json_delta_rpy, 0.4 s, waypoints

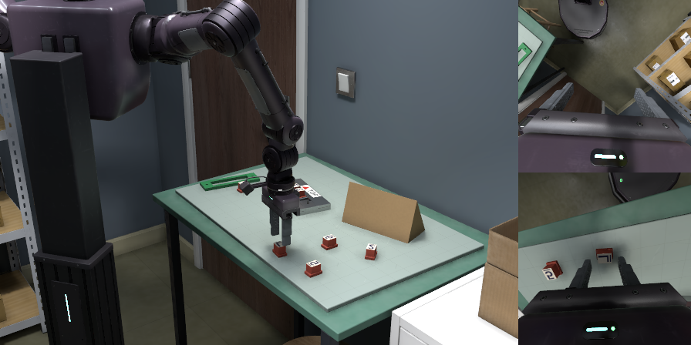R 21 -505 63, 1 0 -100, 72 70 1, 48. L 364 253 408, 0 0 -100, 0 100 0, 110. Base. Camera -1292 -891 797, 88 29 -38, 31 -95 -2

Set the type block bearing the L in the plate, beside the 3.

{"right": {"position": {"x": -2.1, "y": 2.2, "z": -26.9}, "rotation": {"roll": 0.0, "pitch": 0.1, "yaw": -1.5}}, "left": {"position": {"x": 0.5, "y": -0.3, "z": -0.3}}, "base": {"forward": 0.0, "left": -0.1, "turn_left": 0.0}}
